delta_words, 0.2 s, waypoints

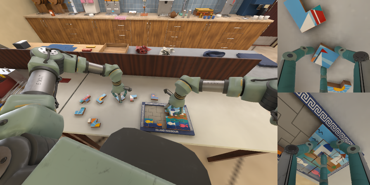R 227 550 330, 0 100 0, 99 0 16, 39, tips 0 -28 146, 23 14 147, -24 14 147. L -143 568 454, 0 100 0, 20 0 -98, 61, tips 0 39 147, 31 -18 146, -36 -21 147. Base. Head 19 48. Camera 586, 0 75 66, 100 0 0

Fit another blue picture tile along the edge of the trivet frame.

R right 0 open 3t500500500i502501500m498501500 L right 0 close 3t500500500i496502500m500501500 B500500500 E500500
